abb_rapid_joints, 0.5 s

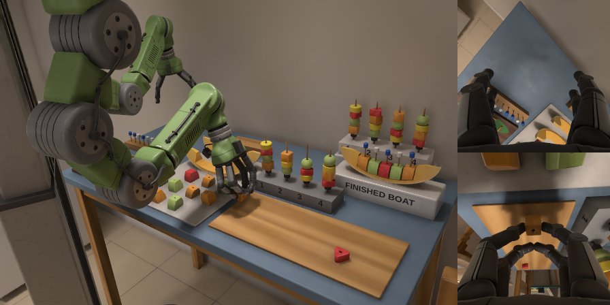R joints -37 -34 55 90 97 146 122, 365 -105 57, 19 -34 -92, 88 47 0, 20, tips 18 -18 146, 18 18 146, -18 6 142, -18 -7 142. L joints 45 -22 69 82 109 161 -134, 362 479 175, 15 14 -98, 94 -31 10, 126, tips 18 74 147, 18 -74 147, -18 -74 147, -18 74 147. Torso joints 715. Base. Camera 37 -910 583, 31 85 -43, 92 -38 -8
T_ROB_R: MoveAbsJ [-36.8,-34.5,54.9,89.7,97.2,145.6,121.6], vmax, fine, tool0;
T_ROB_R: g_MoveTo 19.7;
T_ROB_R: Set_thumb [18.2,-17.8,145.9];
T_ROB_R: Set_index [18.4,17.9,145.7];
T_ROB_R: Set_middle [-18.4,6.3,141.9];
T_ROB_R: Set_ring [-18.4,-6.6,141.9];
T_ROB_L: MoveAbsJ [45.1,-21.6,68.8,81.8,109.3,160.5,-133.8], vmax, fine, tool0;
T_ROB_L: g_MoveTo 126.1;
T_ROB_L: Set_thumb [18.4,74.0,146.6];
T_ROB_L: Set_index [18.4,-74.1,146.5];
T_ROB_L: Set_middle [-18.4,-74.1,146.5];
T_ROB_L: Set_ring [-18.4,74.1,146.5];
Set_torso [715.0];
Set_base [0.0,0.0,0.0];

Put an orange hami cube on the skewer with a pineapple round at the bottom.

T_ROB_R: MoveAbsJ [-31.1,-34.5,62.6,88.9,99.6,143.3,102.6], vmax, fine, tool0;
T_ROB_R: g_MoveTo 5.1;
T_ROB_R: Set_thumb [18.2,-6.6,141.8];
T_ROB_R: Set_index [18.4,2.2,140.0];
T_ROB_R: Set_middle [-18.4,2.9,140.5];
T_ROB_R: Set_ring [-18.4,-3.2,140.5];
Set_base [0.1,0.0,0.0];
